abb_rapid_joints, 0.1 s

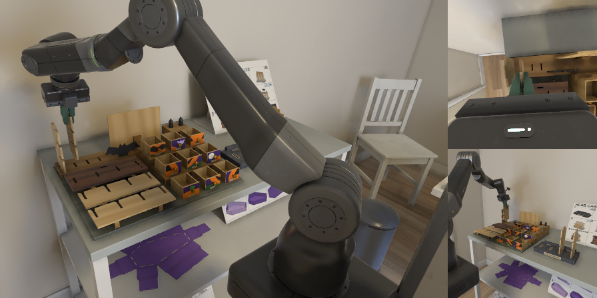R joints -28 57 45 -11 61 32, 769 259 185, 35 -1 -94, -1 -100 0, 4. Torso joints 469. Base. Camera -162 448 547, 68 -58 -45, -62 -78 7
MoveAbsJ [-27.8,56.8,44.9,-11.0,60.6,32.0], vmax, fine, tool0;
g_MoveTo 4.5;
Set_torso [468.8];
Set_base [0.0,0.0,0.0];

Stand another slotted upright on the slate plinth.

MoveAbsJ [-28.9,50.9,51.7,-11.5,60.0,33.5], vmax, fine, tool0;
g_MoveTo 0.0;
Set_base [-0.1,-0.2,0.0];
